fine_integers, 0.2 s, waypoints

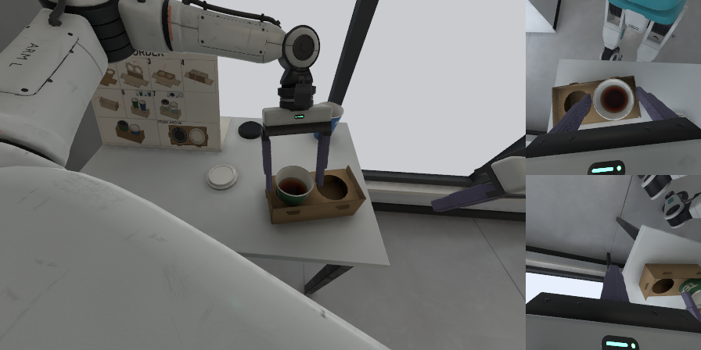R 500 -189 110, 14 24 -96, -54 83 13, 0. L 400 106 109, -34 -26 -90, -60 80 0, 106. Base. Head 30 52. Camera 135 38 470, 53 31 -79, 50 -87 0
49995,-18886,10997,-8024,28120,2842,0,39998,10577,10907,8590,-25763,1980,10644,0,0,0,5237,9046

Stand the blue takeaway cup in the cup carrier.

49978,-18895,11021,-8022,28116,2842,0,40652,10609,13214,8387,-26013,2007,11644,-20,0,0,5216,9042
